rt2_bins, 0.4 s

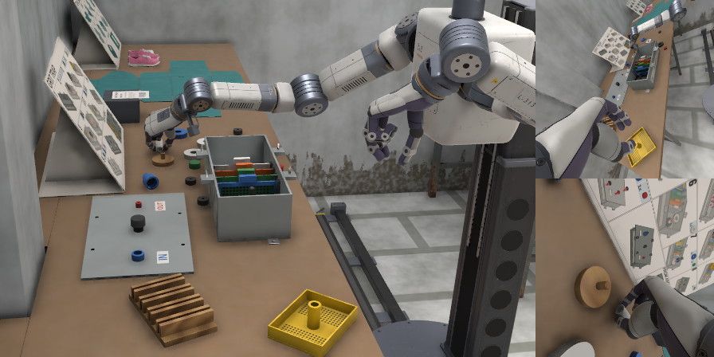R 742 -373 15, -1 -50 -87, 100 -1 0, 6, tips 15 32 124, 16 61 125, 6 44 71, -10 40 63, -21 39 57. L 381 481 318, 0 0 -100, -65 76 0, 24, tips 15 -28 124, 24 -66 125, 6 -66 125, -10 -40 66, -21 -39 60. Base. Camera 792 1525 752, -17 -90 -40, -98 18 3

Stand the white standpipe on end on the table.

0 127 127 145 141 127 126 255 128 128 128 128 128 128 128 128 126 128 128 127 128 128 127 128 128 128 128 128 128 192 128 128 128 128 128 128 128 128 128 128 128 128 128 128 128 128 128 128
